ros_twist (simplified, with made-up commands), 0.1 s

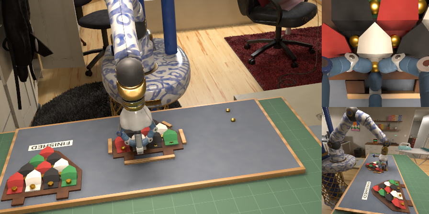R 538 -31 23, -11 0 -99, 50 86 -5, 9, tips 0 -14 131, 11 6 132, -9 5 131. Base. Camera 1541 -43 707, -87 7 -49, 12 99 -8

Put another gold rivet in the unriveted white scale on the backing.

twist: {linear: {x: 0.008, y: 0.002, z: 0.002}, angular: {x: 0.00, y: 0.00, z: 0.00}}
gripper: {position: 0.010}
thumb: {thumb_x: 0.000, thumb_y: -0.021, thumb_z: 0.010}
index: {index_x: 0.031, index_y: 0.024, index_z: 0.016}
middle: {middle_x: -0.024, middle_y: 0.015, middle_z: 0.010}
cmd_vel: {linear: {x: 0.000, y: 0.000}, angular: {z: 0.00}}
